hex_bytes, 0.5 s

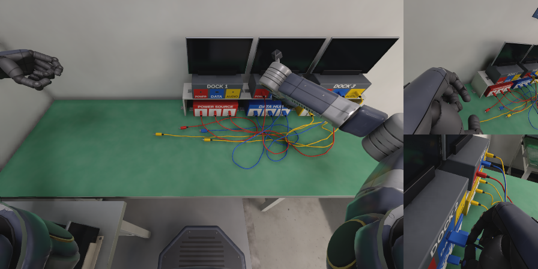R 326 466 515, 0 89 45, 100 1 -2, 0, tips 17 36 107, 19 54 108, 7 43 74, -10 40 66, -22 39 59. L -384 268 373, 81 56 -16, -19 0 -98, 12, tips 18 -28 107, 17 -66 108, 6 -43 74, -10 -40 66, -21 -39 59. Base. Head 0 54. Camera 1408, 0 81 59, 100 0 0

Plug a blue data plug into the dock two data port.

86F7E483C7FD8098B9FFF8198A77928207627868027FF7BF8017FF7C080880C7DC809805805800800800E0D8008008008008008008008008008008008008008008007FB7FF7FB800800
